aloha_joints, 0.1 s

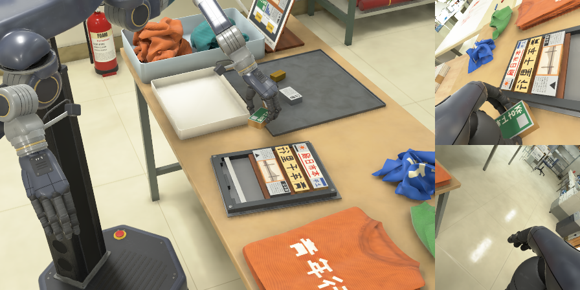R joints 107 69 -54 128 66 -104 37, 302 -440 266, 0 0 -100, 82 -57 0, 96, tips 15 -12 123, 21 106 124, 4 106 125, -13 107 122, -28 104 102. L joints 73 89 -111 112 55 -41 45, 462 267 96, -1 0 -100, -98 18 1, 41, tips 15 -18 124, 24 -73 125, 6 -73 125, -10 -43 56, -22 -41 51. Torso joints 555. Base. Camera 962 -1084 1063, -35 72 -60, 91 41 -4
[1.278, 1.553, -1.930, 1.953, 0.953, -0.724, 0.787, 0.42, 0.015, -0.018, 0.124, 0.024, -0.073, 0.125, 0.006, -0.073, 0.125, -0.010, -0.043, 0.056, -0.022, -0.041, 0.051, 1.860, 1.208, -0.934, 2.234, 1.152, -1.812, 0.653, 1.00, 0.015, -0.012, 0.123, 0.021, 0.106, 0.124, 0.004, 0.106, 0.125, -0.013, 0.107, 0.122, -0.028, 0.104, 0.102, 0.555, 0.000, 0.000, 0.000]

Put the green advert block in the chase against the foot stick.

[1.107, 1.428, -1.864, 2.016, 0.695, -1.081, 1.222, 0.27, 0.016, -0.029, 0.122, 0.023, -0.068, 0.124, 0.006, -0.067, 0.124, -0.010, -0.044, 0.055, -0.021, -0.041, 0.052, 1.859, 1.209, -0.934, 2.231, 1.152, -1.811, 0.652, 1.00, 0.015, -0.012, 0.123, 0.021, 0.106, 0.124, 0.004, 0.106, 0.125, -0.013, 0.107, 0.122, -0.028, 0.104, 0.102, 0.555, 0.000, 0.000, 0.000]
